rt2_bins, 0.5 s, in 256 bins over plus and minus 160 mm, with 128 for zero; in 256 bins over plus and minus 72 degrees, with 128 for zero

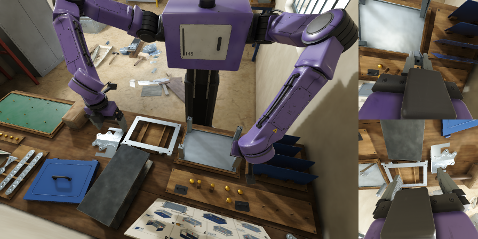R 468 -331 241, 0 0 -100, 0 -100 0, 94. L 486 176 156, -37 4 -93, 14 99 -1, 22. Base. Camera 815 8 765, -61 -12 -78, -14 99 -4

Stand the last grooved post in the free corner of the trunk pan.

0 128 128 128 128 128 128 0 128 128 99 128 128 128 255 128 128 128
